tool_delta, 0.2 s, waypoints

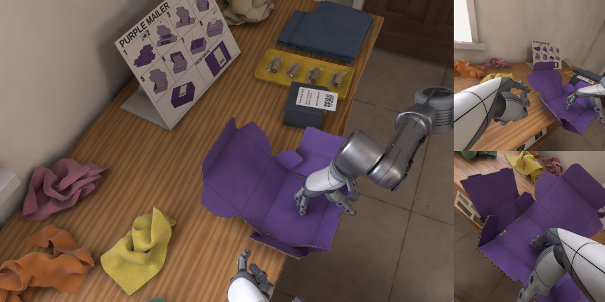R 241 1009 641, 32 94 -11, -88 34 32, 104, tips 9 -10 133, 25 113 135, 6 113 135, -11 113 132. L 79 904 412, 47 71 53, 75 0 -66, 0, tips 27 -85 102, 31 -119 131, 5 -43 71, -11 -41 63. Base. Camera 1832, -1 77 64, 100 1 0

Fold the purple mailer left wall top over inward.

R504500508486503509499t500500500m500501500r500500500 L500499500500500500500t500500501i500500500m501500500r500500500 B499500500
